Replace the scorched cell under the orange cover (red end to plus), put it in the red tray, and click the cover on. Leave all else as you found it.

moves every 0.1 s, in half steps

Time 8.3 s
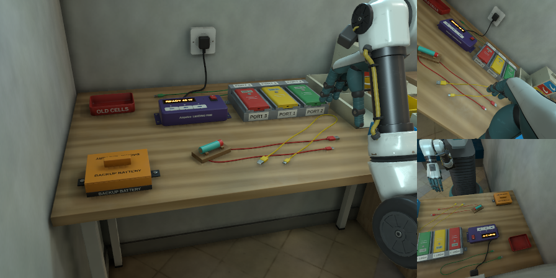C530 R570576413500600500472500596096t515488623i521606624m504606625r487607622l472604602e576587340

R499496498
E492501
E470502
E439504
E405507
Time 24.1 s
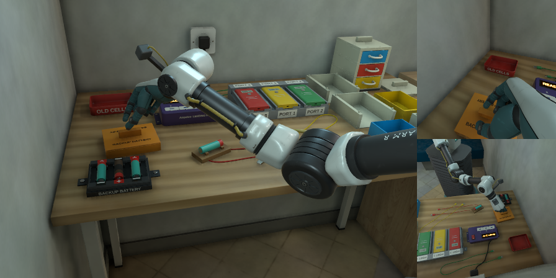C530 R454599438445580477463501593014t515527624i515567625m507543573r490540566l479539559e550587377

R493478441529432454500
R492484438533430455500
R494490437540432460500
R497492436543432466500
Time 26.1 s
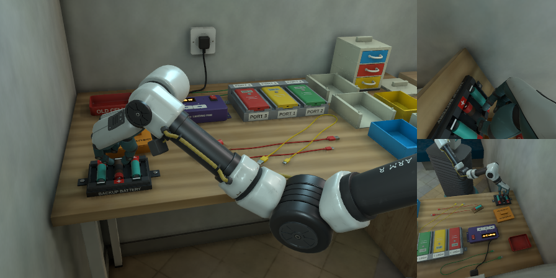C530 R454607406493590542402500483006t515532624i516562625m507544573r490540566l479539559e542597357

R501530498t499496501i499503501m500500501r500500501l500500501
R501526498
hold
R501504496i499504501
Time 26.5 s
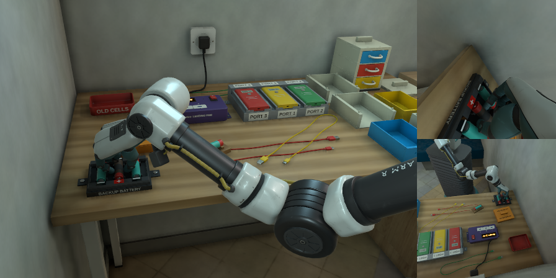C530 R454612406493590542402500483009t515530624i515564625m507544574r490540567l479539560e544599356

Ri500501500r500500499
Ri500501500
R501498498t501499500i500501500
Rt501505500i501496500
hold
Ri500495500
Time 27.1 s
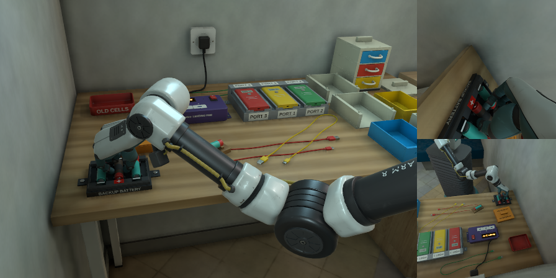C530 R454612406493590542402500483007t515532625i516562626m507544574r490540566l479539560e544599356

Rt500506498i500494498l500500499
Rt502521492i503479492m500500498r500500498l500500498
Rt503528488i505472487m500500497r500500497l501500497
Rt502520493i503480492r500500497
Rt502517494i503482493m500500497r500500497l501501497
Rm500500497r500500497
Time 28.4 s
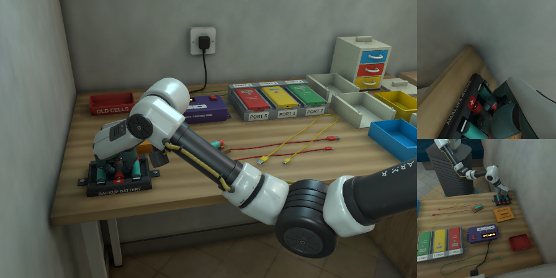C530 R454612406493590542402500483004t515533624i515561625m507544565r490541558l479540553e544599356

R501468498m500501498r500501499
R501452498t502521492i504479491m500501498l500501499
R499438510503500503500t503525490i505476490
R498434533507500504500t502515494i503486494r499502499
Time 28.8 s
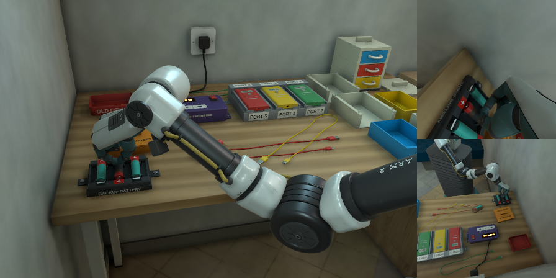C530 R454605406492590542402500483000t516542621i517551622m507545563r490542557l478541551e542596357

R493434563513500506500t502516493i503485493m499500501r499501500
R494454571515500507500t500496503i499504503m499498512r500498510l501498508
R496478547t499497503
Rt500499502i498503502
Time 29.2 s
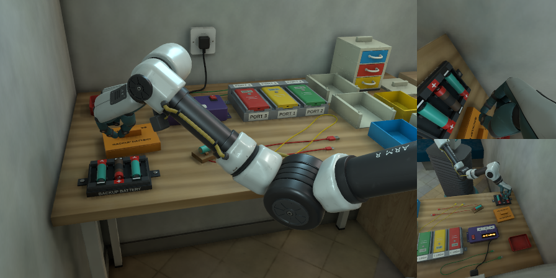C530 R453596418489586549402497483000t515540624i517554625m506543572r490540564l479540557e540591364

Rt500503501i500498501m500501503
R501496496t500500501i500499500
R503502484498500499500t500486500i499512500
R506512468494500498500
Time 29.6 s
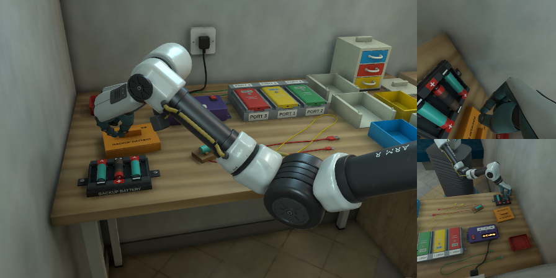C530 R453596418489586549402497483000t515538625i516556626m506544575r490540566l479539559e540591364

R505518451491500495500
R506520447490500494500
R505516451491500495500
R507514461493500496500
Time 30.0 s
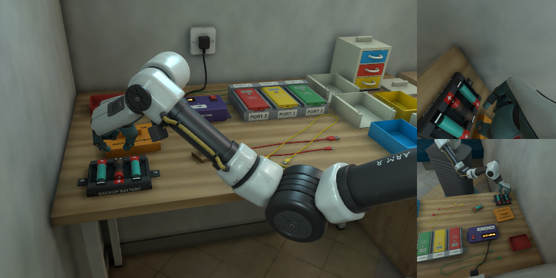C530 R454601409492590544402500483014t515527624i516567626m506544575r490540566l479539559e540594359

R502506476
R502502489
R501498496
hold
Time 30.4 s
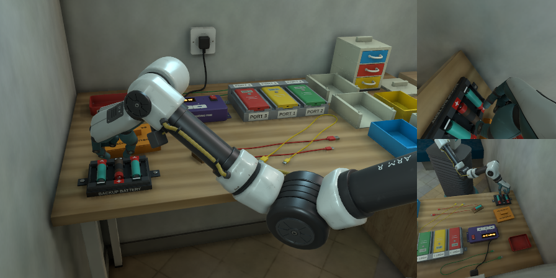C530 R454602406492590542402500483014t515527624i516567626m506544575r490540566l479539559e541595357

hold
R501514498t500503499i500497499
R501530498498498499500t501514497i502486496m500500498r500501498l500500499
R503538497t501508498i501492498m500500499r500500499l500499500
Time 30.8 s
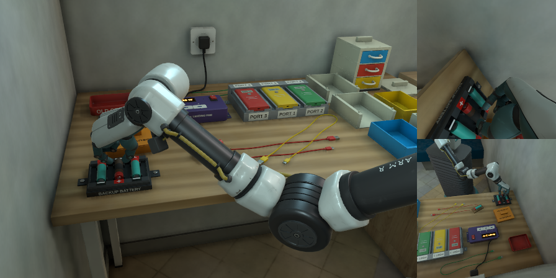C530 R454605406493591542402500482008t515530623i516563624m506544574r490540566l479539559e542596357

R501530498500500500500t502519494i503482494m500500497r500500497l500500498
R501526498t499495502i498506502m500500501r500500501l500500501
R501522498t499491503i498510503
R503518497t499488503i497512503
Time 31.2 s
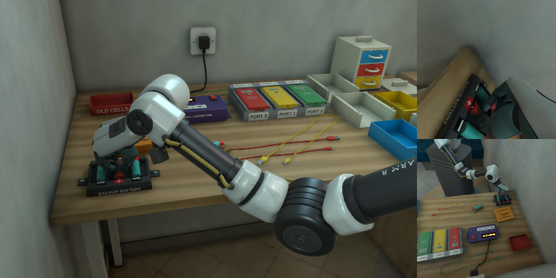C530 R454610406492591542402500482003t514534623i516560624m506544574r490540566l479539559e543598356

Rt500491502i498509502
Rt500497501i499504501
hold
hold
R501500498t500506500i501495500
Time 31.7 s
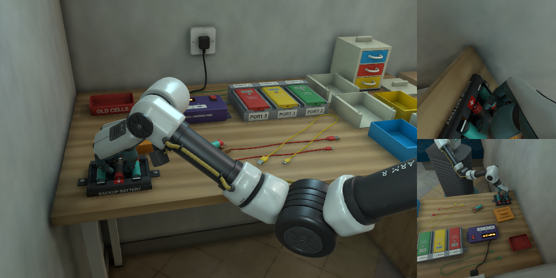C530 R454612406492591542402500482010t515529625i515565626m506544574r490540566l479539560e544598356

Ri501494500
Rt500507500i501493500
Rt501502499i501492499
Rt501512496i502488496m500500499
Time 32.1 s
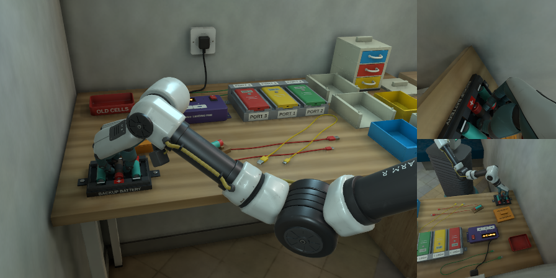C530 R454612406492591542402500482006t514531625i515561627m506544574r490540566l479539560e544598356

Rt504532486i506470485m500500497r500500497l500500498
Rt507548472i510457471
Rt508551467i511454466m500500497l501500497
Rm500500497r500500497
Rt508549469m500500497l501501498
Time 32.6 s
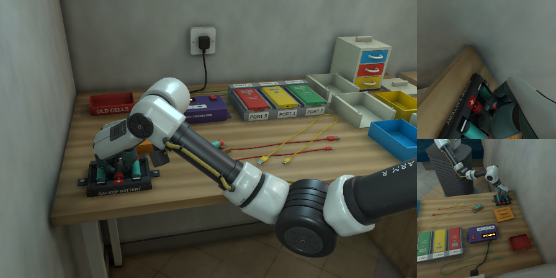C530 R455612406492591542402500482002t514535624i516561625m506544571r490540563l479539557e544599356

Rm500500497r500500497l501500498
Rt509546471i512451466m500500497r500500497l500500498
hold
Rm500500497r500500497l500500498
hold
Rm500500497r499501498l500501498
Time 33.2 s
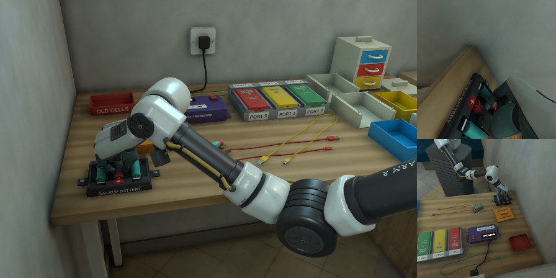C530 R455612406493591542402500482002t514536623i515562625m507544565r490540558l479540553e544599356

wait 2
R500494497m500501498r500501499l500501499
R500488497
R500482497
R498478496t508545471i512450465r500502499
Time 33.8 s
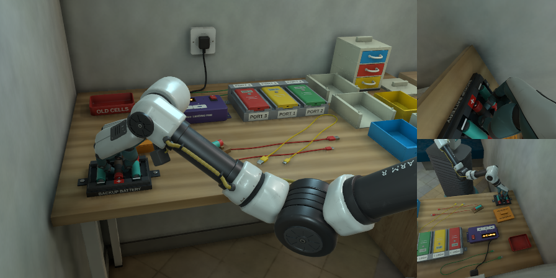C530 R455612406493591541402501482002t514537623i515562625m507545562r490542557l478541551e544598356

R498474496
R498472496
R500476497t508543472
R501484498t506534481i511449469l500501499
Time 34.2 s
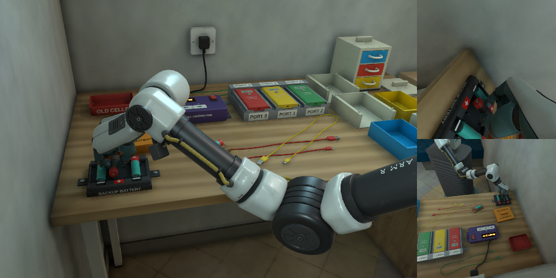C530 R454608406493591542402500482000t514542622i515568626m507545562r490543556l478541551e543597357

R503482500t505524488i510452475m500500498r499501498
R503480500t504516493i508458482m500501498l500501498
R501474498t503512496i507463486m500500499l500500499
R501474498t502516494i506466487m500500501r500500501
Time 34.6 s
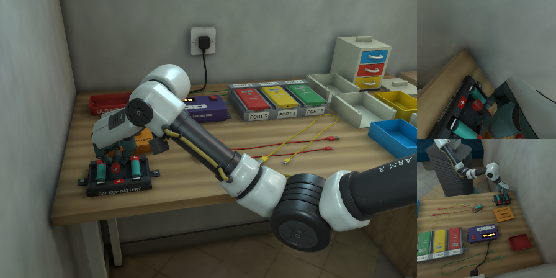C530 R455605406493591541402500482004t515534624i516560625m507546560r489544554l478543550e542596357

R500474497t502525490i505474489l500500501
R501480498t503530488i504478490
R501486498
hold
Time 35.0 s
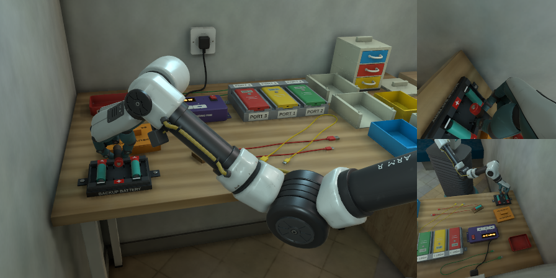C530 R454602406493591542402500482005t515532625i517559625m507546562r490544556l477543550e541595358

hold
hold
R499478510504500501500t504523492i502479492m500500501l501499500
R497462531507500504500t505520493i501482493
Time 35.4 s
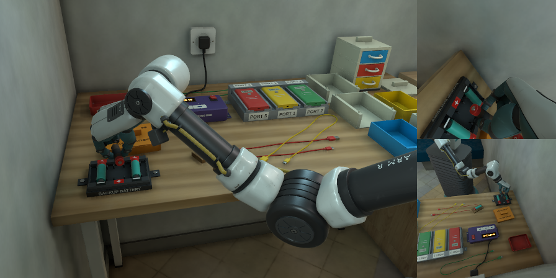C530 R454601407493590542402500482005t513533625i519559626m507546562r490544556l477542550e540595358

R492458567513500509500t505518494i500484493
R490472597519502511500t506515495i498484493
R488486616524502512500
R488492616525502514500t504517494i501481493
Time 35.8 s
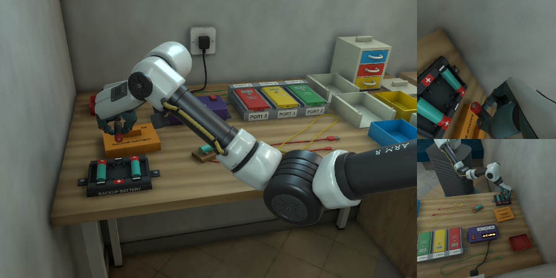C530 R452596424488585552402496483005t516533625i517560626m507546563r490544556l478542550e540589366

R488494603522502514500t503520493i502480492
R491492587519502511500t502522492i503479492
R492490564516502509500t502524491i504477491
R495492546513500506500t502525490i504475489
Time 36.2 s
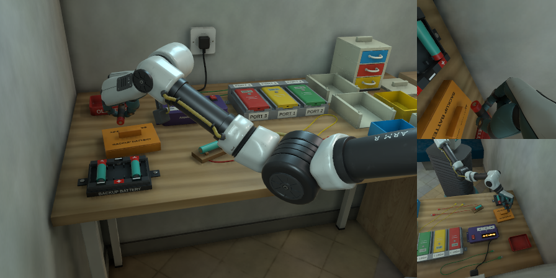C530 R450595442483577562402491483005t517533625i517560626m507546563r490544556l478542550e540584372

R498494524507500504500t501522492i502478491
Rt501514496i502486495
Rt500512496i502488496
hold
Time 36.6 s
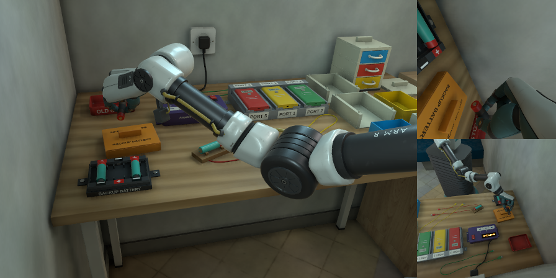C530 R449594445482574564402490483005t517533625i515560626m507546563r490544556l478542550e540583373

hold
B502497500
B506488502
B513475504
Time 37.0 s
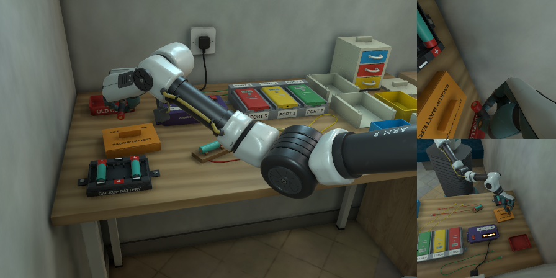C530 R449594446482574565402490483006t516532625i515560626m507546563r490544556l478542550e539583374

B519462506
B525453507
R500500506 B528447508
B530443508
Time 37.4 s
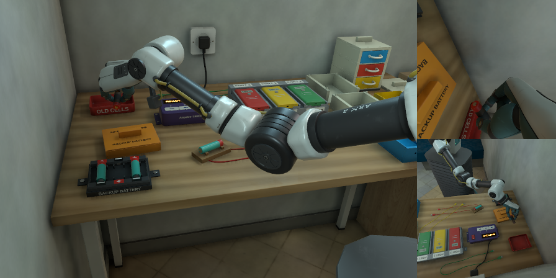C530 R441595464480574564402490481006t516532625i515560626m507546563r490544556l478542550e533583393

Rt499512497 B529445508
B527449508
B522457507
B517468505
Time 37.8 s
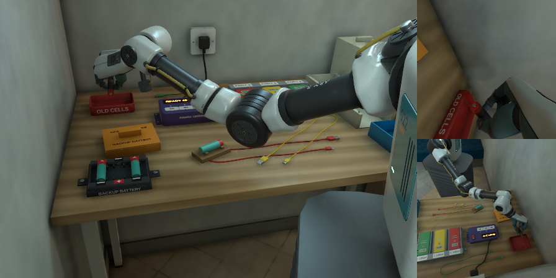C530 R432595485479575563403490479006t515532625i516560626m507546563r490544556l478542550e526583415

B510481503
hold
hold
hold
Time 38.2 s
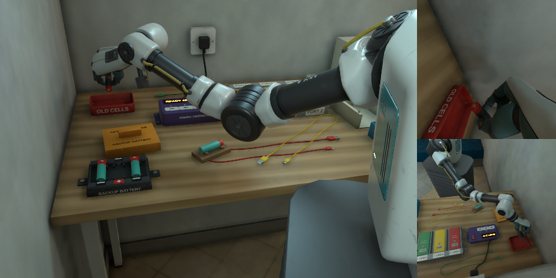C530 R430594488479574563403490478006t515532625i516560626m507546563r490544556l478542550e525583420

hold
hold
hold
hold
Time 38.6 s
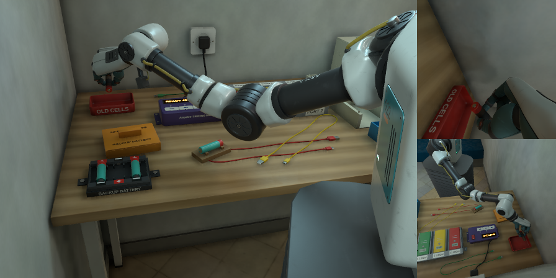C530 R430595489479574563403490478006t515532625i516560626m507546563r490544556l478542550e525583420

hold
hold
hold
hold
